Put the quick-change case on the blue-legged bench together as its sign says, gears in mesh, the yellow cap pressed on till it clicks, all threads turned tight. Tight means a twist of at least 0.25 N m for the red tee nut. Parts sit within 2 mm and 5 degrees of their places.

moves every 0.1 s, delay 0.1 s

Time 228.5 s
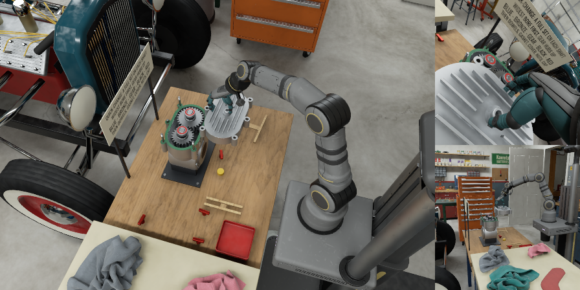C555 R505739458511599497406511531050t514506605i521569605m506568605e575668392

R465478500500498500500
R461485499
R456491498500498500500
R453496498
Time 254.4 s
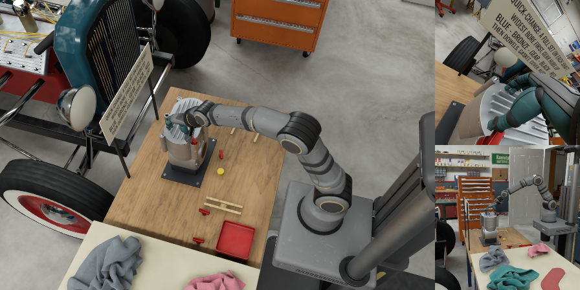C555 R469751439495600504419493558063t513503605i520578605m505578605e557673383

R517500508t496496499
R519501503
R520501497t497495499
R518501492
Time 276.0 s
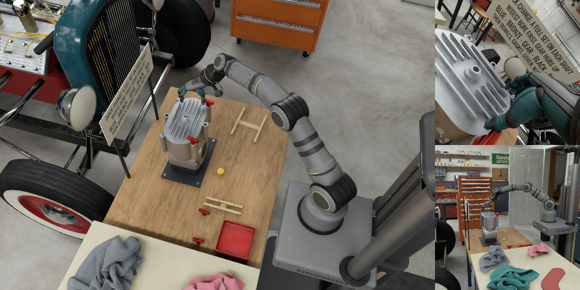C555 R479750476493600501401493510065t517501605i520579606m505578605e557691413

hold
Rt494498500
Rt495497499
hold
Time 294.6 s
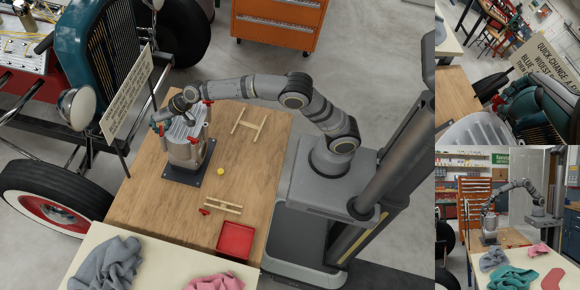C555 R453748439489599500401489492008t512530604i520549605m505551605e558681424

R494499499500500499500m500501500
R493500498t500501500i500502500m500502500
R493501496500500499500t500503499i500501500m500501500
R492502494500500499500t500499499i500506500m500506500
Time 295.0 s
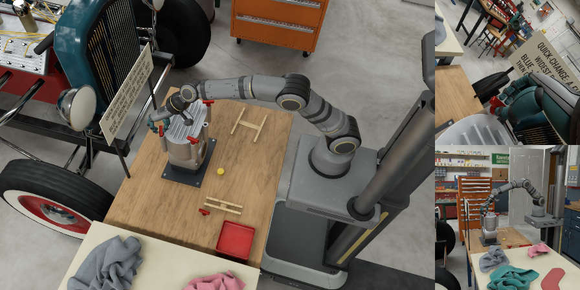C555 R452748439490600500401490492015t513523606i520550605m505551605e556683424

R491502492500500499500t500504498i500503500m500503500
R490503490500500499500t501501498i500508500m500508500
R489503488500500499500t502498498i500511500m500511500
R488503486500500499500t504495498i500516500m500516500
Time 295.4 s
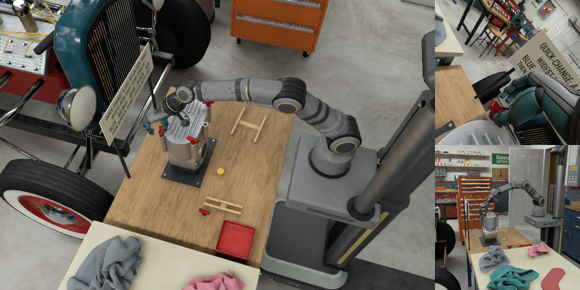C555 R449748438492600500401492492029t510514605i520555605m505556605e554686423

R487503485t505491498i500518500m500518500
R484503488t505491499i500515500m500515500
R482502494t503492499m500508500
R482501501t501495500
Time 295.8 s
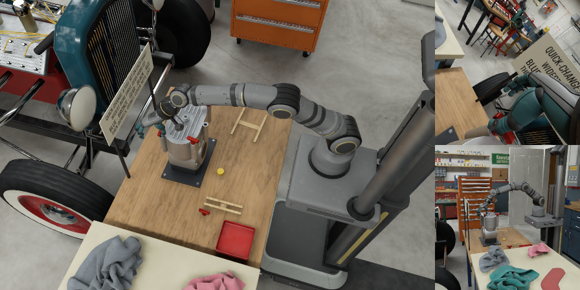C555 R445749434493600499401493492062t514501603i520574606m505575605e551690421

R484501507m500501500
R489501512500500500500t499502501
R495501516t497503501
R502501518t496505501
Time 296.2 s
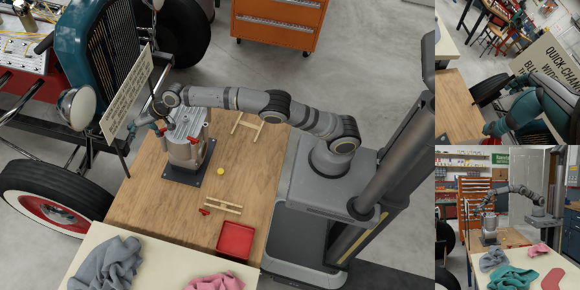C555 R439749436493600499401493492071t517494603i520578606m505578605e546698424

R509501517t494504501
R514501514t493504501
R519501509t492501500
R520501503t493499499
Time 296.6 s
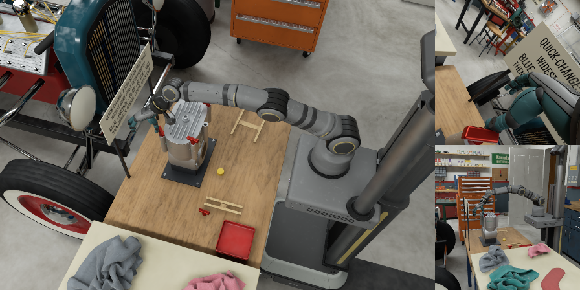C555 R440750441494600499400494492064t516502605i520578606m505579605e546698426

R521500497t495496499
R518500490t498495499
R515500486t501494499
R509501482t503494500
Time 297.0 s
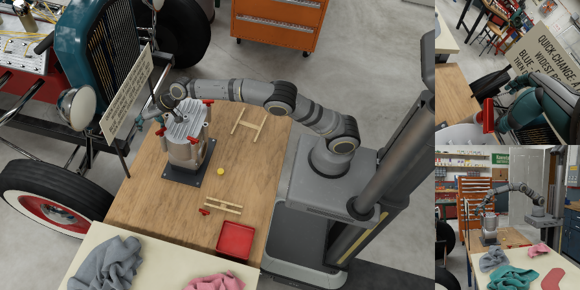C555 R445750442493600499401493492062t507504604i520578606m505579605e550691426

R504501480t505494500e499501491
R497501480t506496500
R491500482t507498500
R486500487t507500501
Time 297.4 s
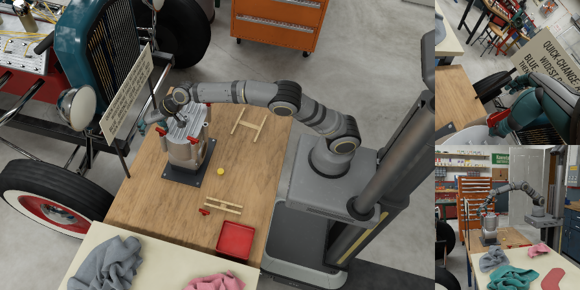C555 R447750437494600499401494492070t508496604i520578606m505579605e551690422

R484500492t507502501
R484500499t505504501
R486500505t503507501
R490500511t501509501
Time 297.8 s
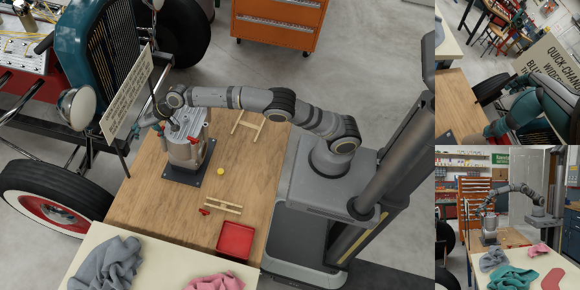C555 R442750434494600499401494492073t515493604i520578606m505579605e548694421

R494500514t499509501
R500501516t497508501
R505501516t495506501
R511501514t493503500
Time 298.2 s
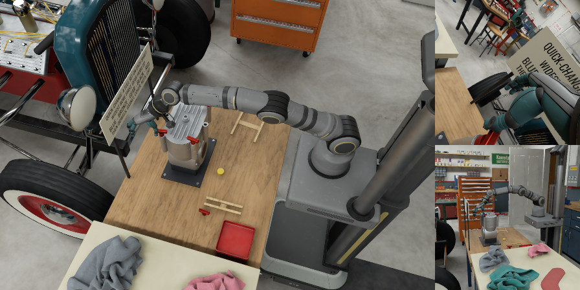C555 R439750438494600499401494492065t519501605i520578606m505579605e545700425

R516501511t492501500
R519500506t493498499
R520501499t494495499
R519501492t496493499
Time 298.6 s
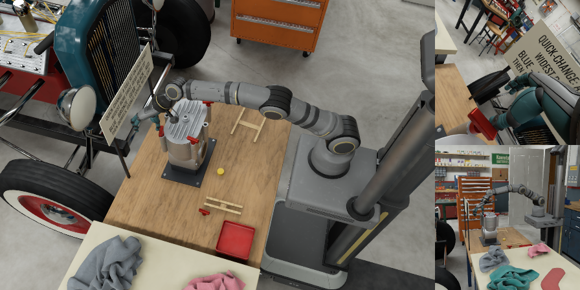C555 R442750443493600499401493492058t513508605i520578606m505579605e548695426

R516501486t499491499
R511501482t501491499
R506500480t504492499
R499500480t505494500
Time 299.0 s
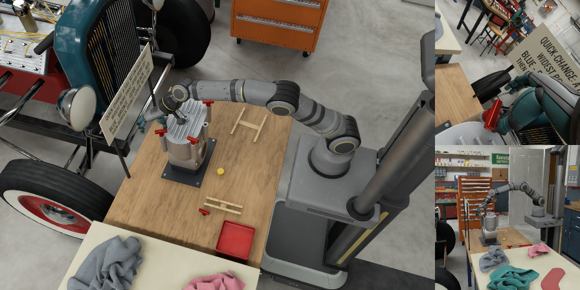C555 R447750441493600499401493492064t507502604i520578606m505579605e552689424

R493500482t507497500
R488500486t507500501
R485501490t507502501
R484500497t506504501
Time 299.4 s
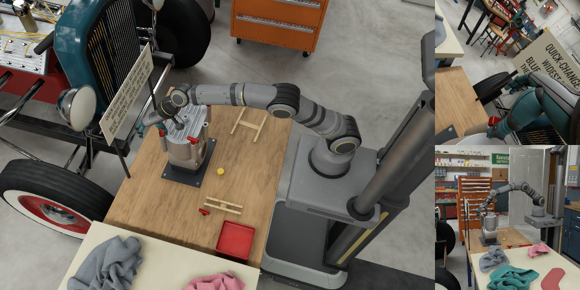C555 R446750435494600499401494492071t510494603i520578606m505579605e551690422

R484501503t504506501
R488501509t502507501
R492501513t499508501
R499500516t497507501
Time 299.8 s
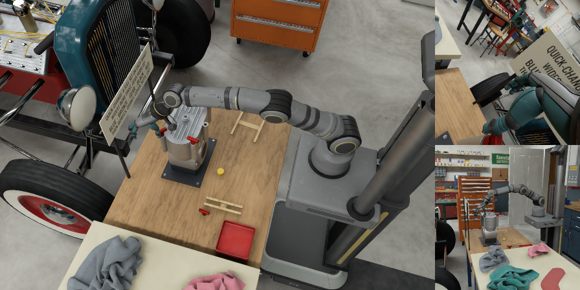C555 R440750436494600499401494492070t518496604i520578606m505579605e546697423

R504500517t495506501
R510500515t494504500
R515501512t492502500
R518501506t492499500
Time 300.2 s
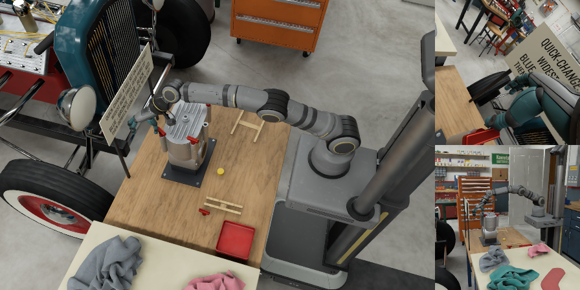C555 R439750441494600499401493492062t518504605i520578606m505579605e546699426

R520501501t493496499
R519501494t496494499
R518501488t499492499
R513501483t501492499
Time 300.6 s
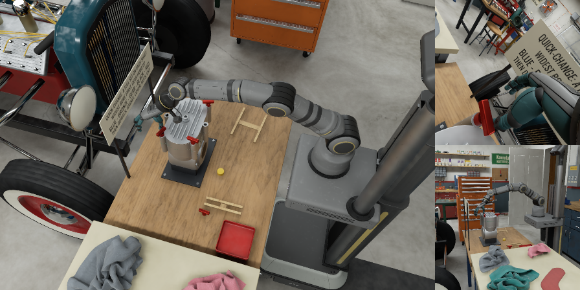C555 R445750443493600499401493492059t509506605i520578606m505579605e550692426

R507501480t503492499
R500500480t505494500
R494500481t506496500
R489500485t507498501
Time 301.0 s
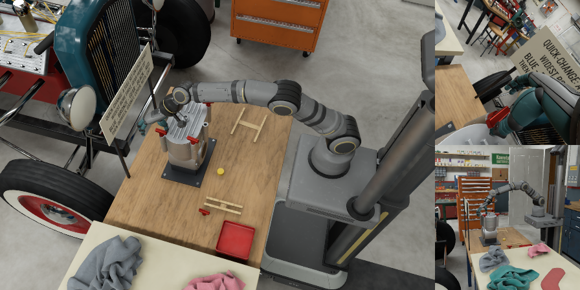C555 R447750438493600499401493492068t507498603i520578606m505579605e552689423

R486500489t507501501
R484500495t506504501
R484501501t505507501
R487501507t503509501
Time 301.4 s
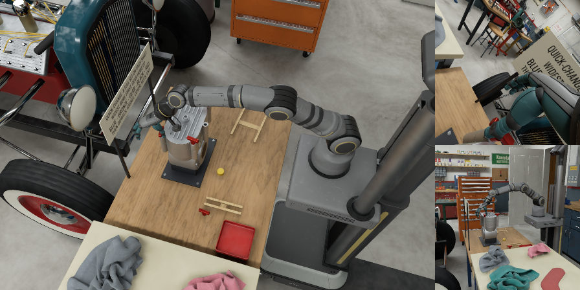C555 R443750434494600499401494492074t514492603i520578606m505579605e549693422

R491501511t500508501
R496500510t498508501
Rt496506501
Rt494505500
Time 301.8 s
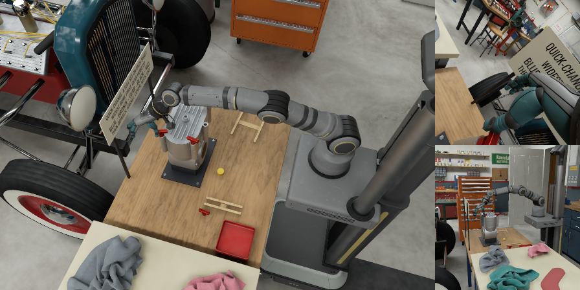C555 R439750437494600499401494492066t519500604i520578606m505579605e545699424

Rt493503500
R502501499t493501500
Rt494499500
Rt495498500
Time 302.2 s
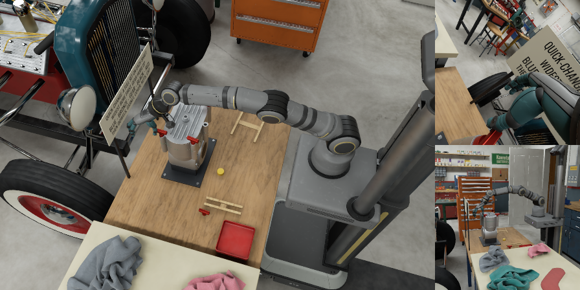C555 R439750438494600499401494492062t515504605i520578606m505579605e545700425

Rt495498499
Rt496497499
R504500504
R505500509t497496499
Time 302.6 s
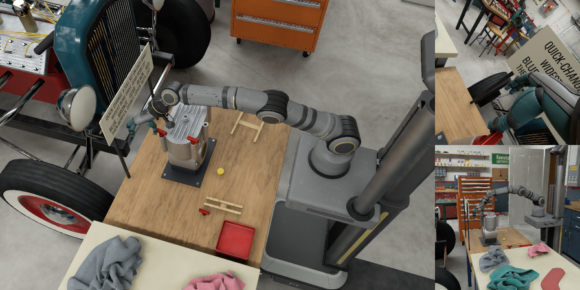C555 R438750438494600499401494492063t512503605i520578606m505579605e545700425

R509500513
R513500512t497495499
R517501508
R520500503t498494500
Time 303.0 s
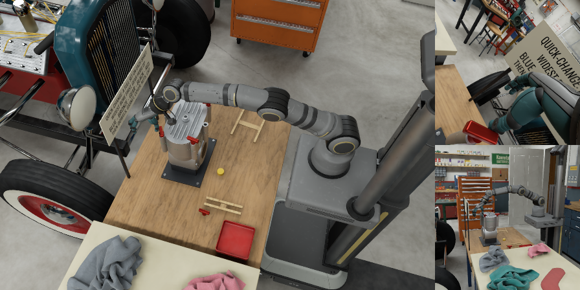C555 R440750442494600499400494492063t511503604i520578606m505579605e546698426

R520500496t500494500e509484496
R518500490
R514500485t503496499
R509500481t504497499
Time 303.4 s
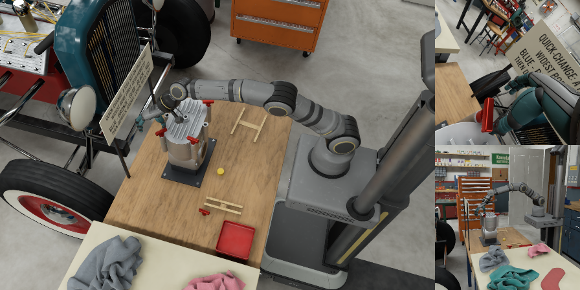C555 R446750442493600499401493492067t508499604i520578606m505579605e550691425

R503500481t505498500
R497500480t506499500
R491500484t506501501
R487500487t506502501
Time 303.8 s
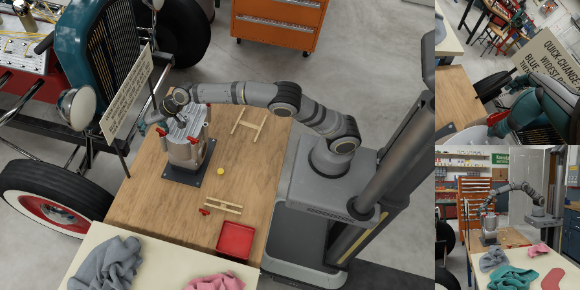C555 R447750437493600499401493492070t509496604i520578606m505579605e552689422

R485500493t506504501
R485500498t504506501
R488500502t503508501
R491501505t500508501
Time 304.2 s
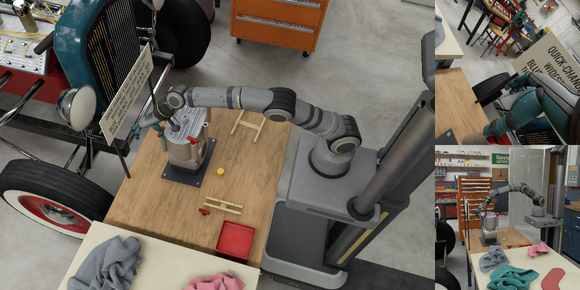C555 R442750434494600499401494492072t516494604i520578606m505579605e548694421

R494501506t498509501
R495501506t496510501
R497500505t493511501
R499500504t491511501
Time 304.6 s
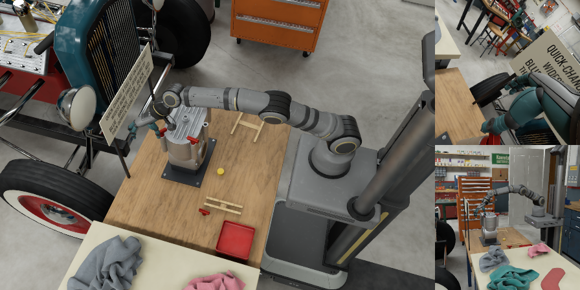C555 R440750436494600499400494492070t520495604i520578606m505579605e546698423

Rt490512501
Rt488512501
Rt487513501
Rt486514500
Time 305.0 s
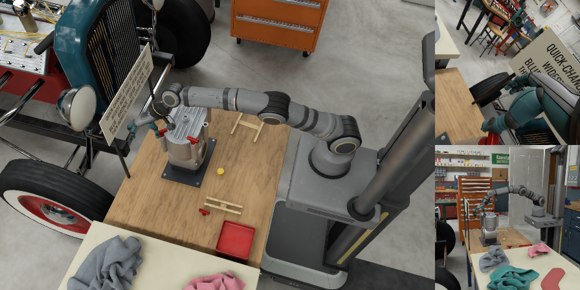C555 R439750436494600499400494493069t520497604i520578606m505579605e545699423

Rt485514500
Rt485514500
Rt485513499
Rt484514499
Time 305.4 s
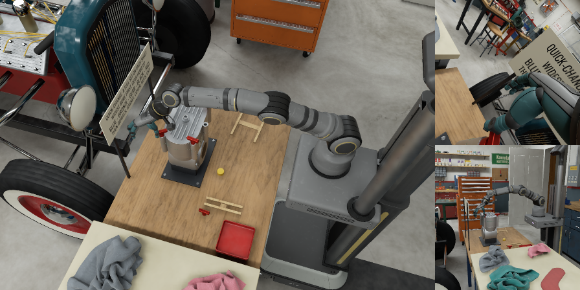C555 R439750436494600499400494493067t517499604i520578606m505579605e545699423

hold
Rt484513499
Rt484513499
R502500501t483513499
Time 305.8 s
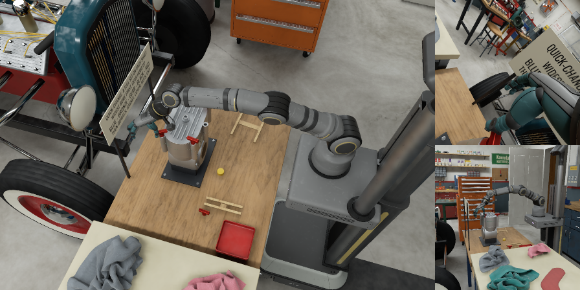C555 R439750436494600499400494493066t516500604i520578606m505579605e545699423

R506499496
R510496493
R513490492t485512498
R513480493t499506500i500495500m500494500
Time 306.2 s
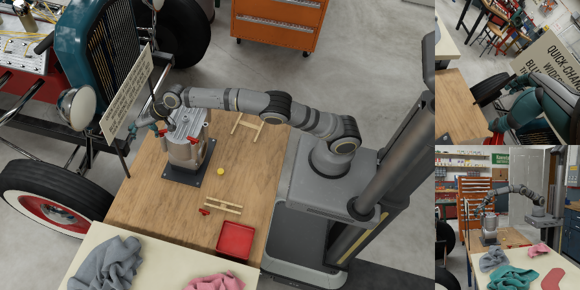C555 R441750434494600499400494493062t510504605i520578606m505579605e547696422

R512470494501497500500t504505500i500490500m500489500
R516468490501495500500t507508500i500489500m500488500
R525475481501492500500t505508500i500489500m500488500
R536488472500489499500t503500500
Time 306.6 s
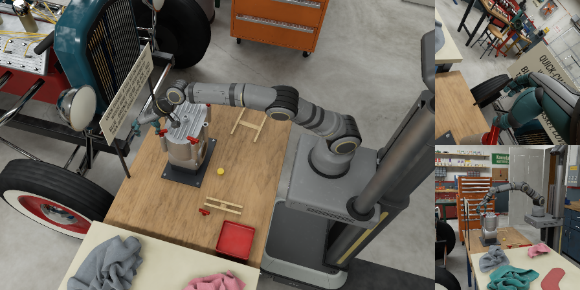C555 R444742433493600499401493491045t510512605i520570606m505570605e551690420

R545502466501486499500t501503500i500498500m500497500
R549517463501485499500t501500500i500498500m500499500
R549529462501484499500i500498500m500499500
R546538464501483498500t500505499i500495499m500496499
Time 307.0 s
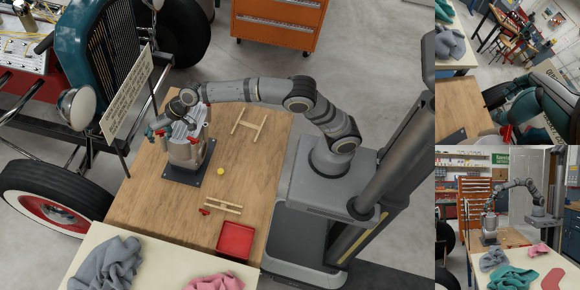C555 R457741423494600499403494477035t513516605i520564606m505563605e562678419

R542544466501482498500t500501500i500499500m501500500
R538548468501482498500t500506499i500497499m500498499
R535552470500482498500t500501500i500499500m500499500e494504510
R532555472500482498500t500503500
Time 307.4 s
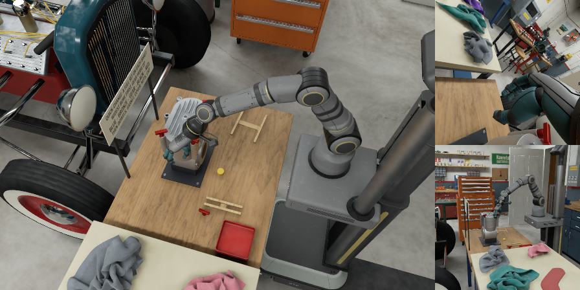C555 R472755412495600499410495458030t513519604i520561605m506561605e568674421

R529557474501481498500t500499501m500499501
R526558475501480499500t500499500
R524560476501480499500t500498500
R522562477501480499500
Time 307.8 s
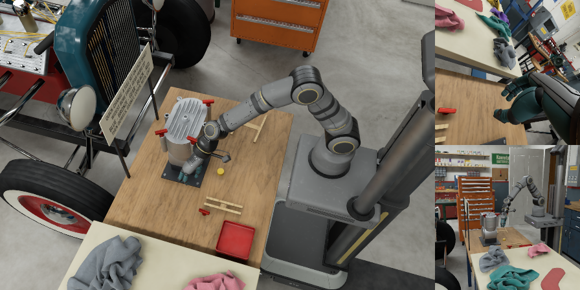C555 R482773403497600499421498439027t513520605i520560605m505560605e563677424

R520562479501480499500
R517560481501480499500
R513556484500481499500e471541510
R509548488500484499500
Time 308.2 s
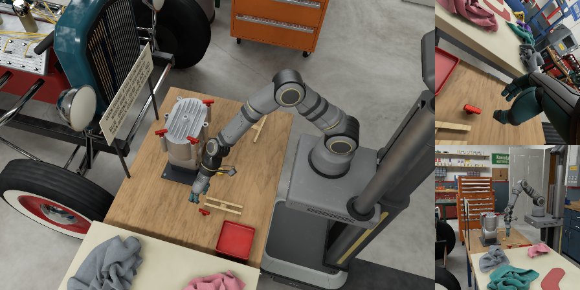C555 R489794396499600500437499423028t513519604i520560605m505560605e554688431

R506537492500488500500
R503524496501492500500
hold
hold
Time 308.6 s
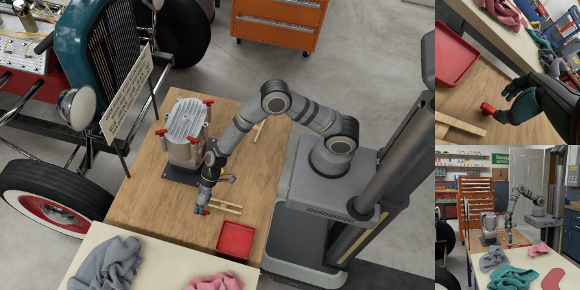C555 R491808393500600500450500413028t513519604i520560605m505560605e547698432

R501501499500500500500
hold
R501500499
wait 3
R500500500
hold
hold
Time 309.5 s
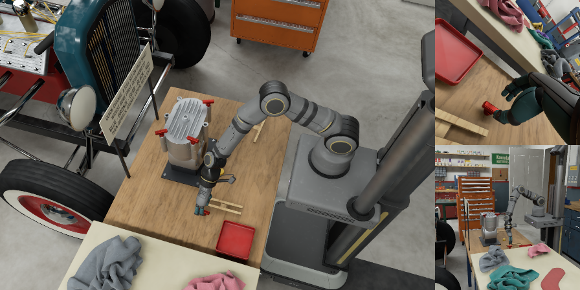C555 R491809394500600500451500413028t513519604i520560605m505560605e546699432

hold
R501505499500501500500
R501509499500503500500
R502515499500504500500
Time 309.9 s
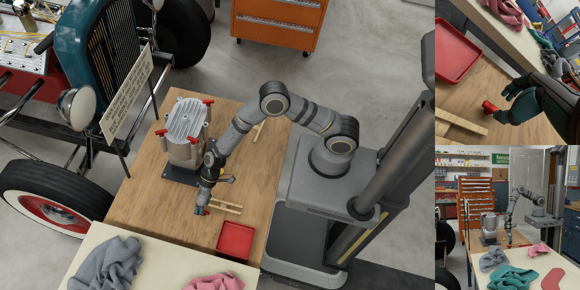C555 R491810394500600500450500413028t513519604i520560605m505560605e546700432

R502519499
R502519499500502500500
R501516499t500503500i500498500m500497500
R501510500t500505500i500496500m500495500
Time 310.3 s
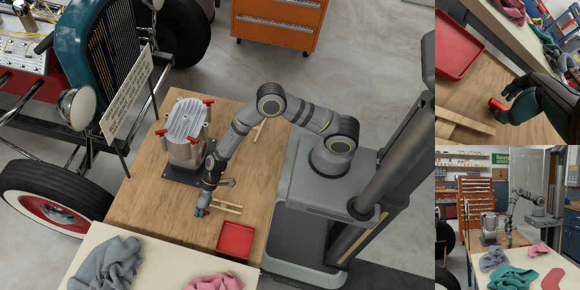C555 R491815394500600500448500415028t513519604i520560605m505560605e545703434

R500506499i500496500m500495500
R501503499t500504500i500496500m500494500
Rt500504500i500496500m500494500
Rt500504500i500496500m500494500
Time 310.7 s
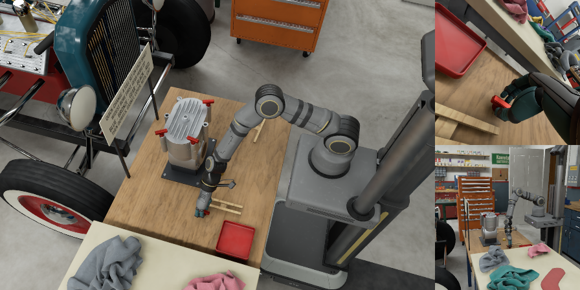C555 R491817394500600500447500415018t513524604i520555605m505553606e544706435

Rt500504500i500496500m500495500
Rt500504500i500496500
Rt500501500i500496500m500499499
Rt500502499i500499500m500498499
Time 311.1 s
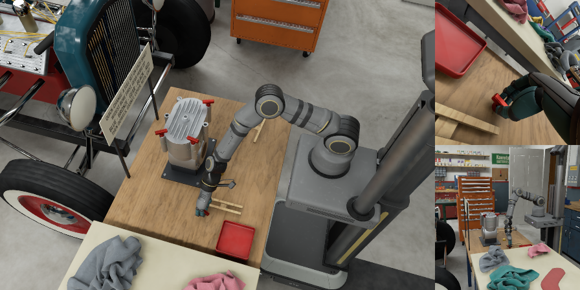C555 R491817394500600500447500415010t513527605i520551605m505549606e544706435

Rt500507498i500499499m500496498
Rt501512496i499497498m500494497
R501499499t501512496i499496498m500493497
R501493499
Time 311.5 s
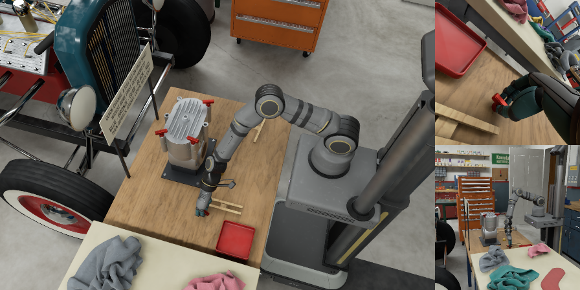C555 R491817394500600500447500415008t513529604i520550605m506548605e544706435

R501484499i499495499
R500470498500502500500m499493497
R497457499500505501500t500510497
R494444500500509500500
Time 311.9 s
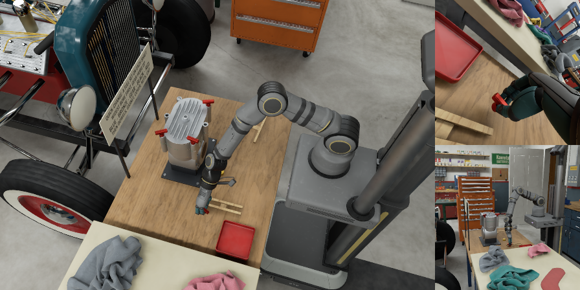C555 R491811394500600500447500415008t514529604i519550605m506548605e545702434

R491436502500511500500
R489432504500513500500e529456473
R488431506501514500500e531460474
R488431508500515500500e532465476
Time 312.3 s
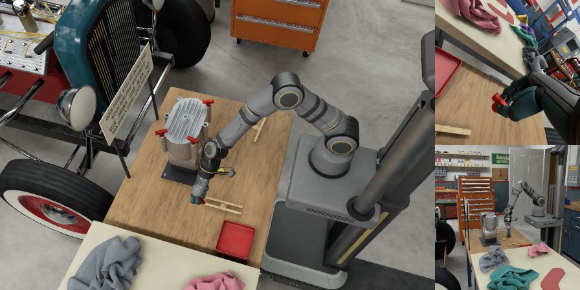C555 R487789395500600500436500423008t514528604i519550605m506548605e554687429

R488431511500515500500
R489432515500516500500
R489434519500517500500
R489436525500518500500
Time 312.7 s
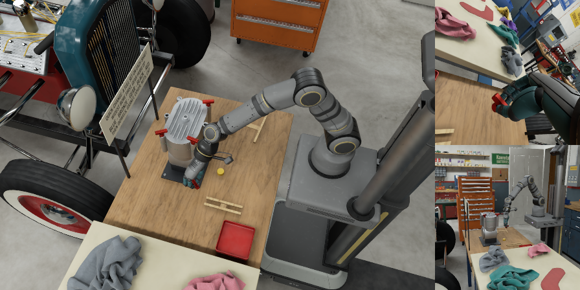C555 R483766399500600500424500435008t514528604i519550605m506548605e565675421

R489439532500518500500
R490444540500519500500
R491450546500520500500
R491459553500521500500
